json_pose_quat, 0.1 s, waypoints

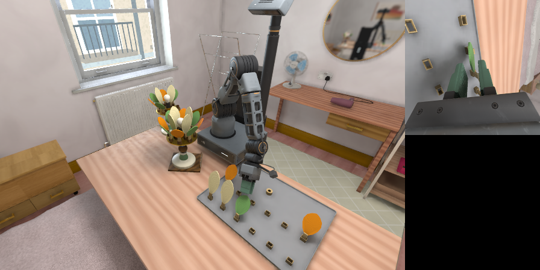R 332 369 926, 60 25 -76, 79 0 62, 22. Base. Camera 859 657 1573, -58 -61 -54, -72 70 -1
{"arm": {"position": [0.332, 0.369, 0.926], "rotation": [0.145, 0.635, 0.691, 0.314], "gripper": 0.022}, "base": [0.000, 0.000, 0.000]}

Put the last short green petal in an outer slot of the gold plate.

{"arm": {"position": [0.355, 0.379, 0.893], "rotation": [0.145, 0.636, 0.689, 0.315]}, "base": [0.000, 0.000, -0.001]}
